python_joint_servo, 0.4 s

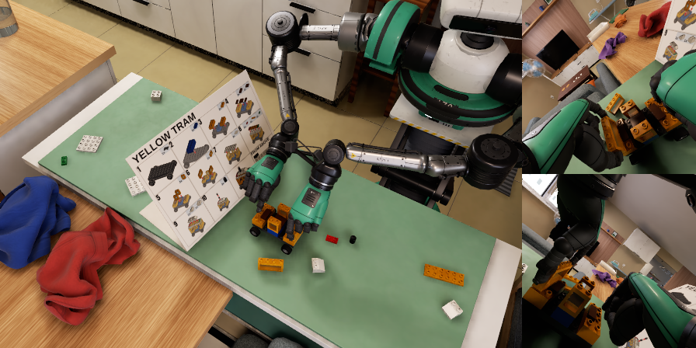R joints 56 78 -71 117 -14 -34 96, 582 -294 89, 60 5 -79, 79 6 61, 0, tips 21 44 81, 17 48 125, 6 44 74, -10 41 66, -22 39 59. L joints 94 -10 -93 60 51 -75 78, 577 -177 92, 1 -2 -100, -100 -1 -1, 38, tips 14 -10 124, 15 -83 125, 6 -45 63, -10 -43 56, -22 -42 51. Torso joints 217. Base. Camera 1104 48 1017, -52 -34 -78, -54 84 0
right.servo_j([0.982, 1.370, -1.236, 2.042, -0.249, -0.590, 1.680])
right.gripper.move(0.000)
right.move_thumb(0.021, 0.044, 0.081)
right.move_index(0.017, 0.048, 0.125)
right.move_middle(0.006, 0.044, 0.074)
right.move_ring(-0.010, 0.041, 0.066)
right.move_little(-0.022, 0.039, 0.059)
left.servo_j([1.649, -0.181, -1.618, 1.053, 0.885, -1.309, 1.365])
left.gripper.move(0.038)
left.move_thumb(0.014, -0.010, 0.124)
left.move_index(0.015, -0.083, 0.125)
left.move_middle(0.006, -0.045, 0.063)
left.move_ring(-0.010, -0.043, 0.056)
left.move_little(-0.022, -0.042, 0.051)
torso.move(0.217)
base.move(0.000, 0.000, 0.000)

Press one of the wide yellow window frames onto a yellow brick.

right.servo_j([0.967, 1.360, -1.236, 2.030, -0.277, -0.590, 1.700])
right.move_thumb(0.021, 0.045, 0.080)
right.move_index(0.017, 0.049, 0.125)
right.move_ring(-0.010, 0.040, 0.066)
right.move_little(-0.022, 0.039, 0.060)
left.servo_j([1.647, -0.182, -1.618, 1.050, 0.887, -1.310, 1.365])
left.gripper.move(0.023)
left.move_thumb(0.017, -0.035, 0.120)
left.move_index(0.017, -0.058, 0.121)
left.move_ring(-0.010, -0.043, 0.055)
